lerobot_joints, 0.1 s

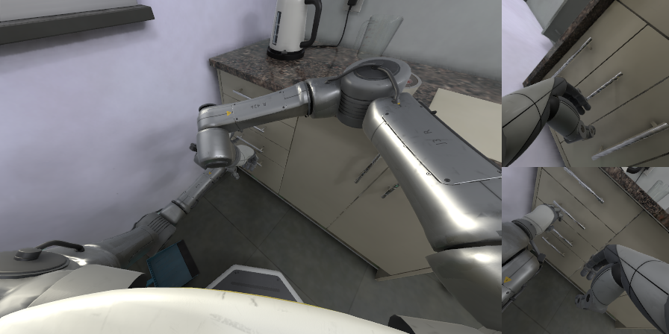R joints 95 14 -86 97 -117 99 -52, 497 96 687, 0 0 -100, 89 -45 0, 40, tips 14 23 134, 25 79 136, 7 79 135, -12 79 131. L joints 23 18 -23 75 5 5 20, 793 165 598, 76 -34 -55, -50 23 -83, 32, tips 15 -27 134, 25 -75 135, 7 -75 136, -11 -75 131. Torso joints 470. Base. Camera 131 12 1164, 63 8 -77, 13 -99 0
{"right_j1.pos": 95.4, "right_j2.pos": 14.4, "right_j3.pos": -86.4, "right_j4.pos": 97.1, "right_j5.pos": -116.7, "right_j6.pos": 99.0, "right_j7.pos": -51.5, "right_grip.pos": 39, "right_thumb_x.pos": 14.0, "right_thumb_y.pos": 22.7, "right_thumb_z.pos": 133.9, "right_index_x.pos": 24.5, "right_index_y.pos": 78.6, "right_index_z.pos": 135.7, "right_middle_x.pos": 6.7, "right_middle_y.pos": 79.1, "right_middle_z.pos": 134.9, "right_ring_x.pos": -11.8, "right_ring_y.pos": 78.9, "right_ring_z.pos": 131.2, "left_j1.pos": 23.0, "left_j2.pos": 18.1, "left_j3.pos": -23.0, "left_j4.pos": 75.0, "left_j5.pos": 5.0, "left_j6.pos": 4.7, "left_j7.pos": 20.1, "left_grip.pos": 31, "left_thumb_x.pos": 14.6, "left_thumb_y.pos": -26.8, "left_thumb_z.pos": 134.5, "left_index_x.pos": 24.8, "left_index_y.pos": -74.9, "left_index_z.pos": 135.5, "left_middle_x.pos": 6.7, "left_middle_y.pos": -74.6, "left_middle_z.pos": 135.6, "left_ring_x.pos": -11.3, "left_ring_y.pos": -75.0, "left_ring_z.pos": 131.4, "t1.pos": 470.4, "forward.pos": 0.0, "left.pos": 0.0, "turn_left.pos": 0.0}

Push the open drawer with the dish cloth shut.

{"right_j1.pos": 95.4, "right_j2.pos": 14.4, "right_j3.pos": -86.4, "right_j4.pos": 97.1, "right_j5.pos": -116.7, "right_j6.pos": 99.0, "right_j7.pos": -51.5, "right_grip.pos": 39, "right_thumb_x.pos": 13.9, "right_thumb_y.pos": 23.0, "right_thumb_z.pos": 134.2, "right_index_x.pos": 24.6, "right_index_y.pos": 78.9, "right_index_z.pos": 135.3, "right_middle_x.pos": 6.7, "right_middle_y.pos": 79.1, "right_middle_z.pos": 134.9, "right_ring_x.pos": -11.8, "right_ring_y.pos": 78.9, "right_ring_z.pos": 131.2, "left_j1.pos": 22.9, "left_j2.pos": 18.3, "left_j3.pos": -23.1, "left_j4.pos": 75.4, "left_j5.pos": 5.1, "left_j6.pos": 4.8, "left_j7.pos": 20.3, "left_grip.pos": 31, "left_thumb_x.pos": 15.0, "left_thumb_y.pos": -27.1, "left_thumb_z.pos": 134.4, "left_index_x.pos": 24.7, "left_index_y.pos": -74.7, "left_index_z.pos": 135.5, "left_middle_x.pos": 6.7, "left_middle_y.pos": -74.5, "left_middle_z.pos": 135.6, "left_ring_x.pos": -11.3, "left_ring_y.pos": -75.7, "left_ring_z.pos": 131.4, "t1.pos": 470.4, "forward.pos": 0.1, "left.pos": 0.0, "turn_left.pos": 0.0}
